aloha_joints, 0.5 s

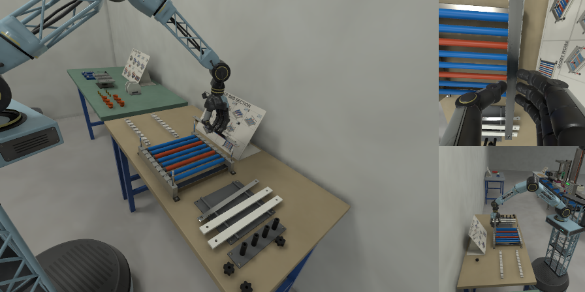R joints 13 50 -25 87 25 49 -27, 719 -375 1032, 0 0 -100, 93 -36 0, 16, tips 0 -21 176, 30 18 178, 0 18 178, -30 18 178. Torso joints 650. Base. Camera -107 -816 1519, 76 37 -53, 49 -87 10
[0.233, 0.870, -0.438, 1.515, 0.444, 0.851, -0.463, 0.10, 0.000, -0.021, 0.176, 0.030, 0.018, 0.178, 0.000, 0.018, 0.178, -0.030, 0.018, 0.178, 0.650, 0.000, 0.000, 0.000]

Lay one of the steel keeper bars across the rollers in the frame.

[0.200, 0.909, -0.442, 1.480, 0.465, 0.852, -0.426, 0.01, 0.000, -0.006, 0.170, 0.030, 0.010, 0.176, 0.000, 0.010, 0.175, -0.030, 0.009, 0.175, 0.650, 0.000, 0.000, 0.000]
